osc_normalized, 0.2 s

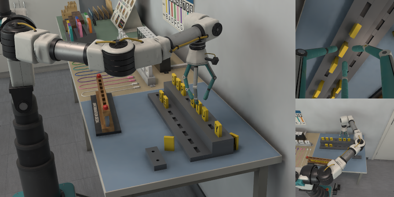R 661 -279 125, 0 0 -100, -100 0 0, 42, tips 0 -28 200, 24 14 200, -24 14 200. Base. Camera 140 -1666 813, 21 89 -42, 97 -25 -6

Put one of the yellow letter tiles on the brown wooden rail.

[0.002, 0.001, -0.099, 0.000, 0.000, 0.000, 0.63, 0.000, 0.018, 0.000, -0.017, -0.010, 0.000, 0.017, -0.010, 0.000, 0.000, 0.000, 0.000]
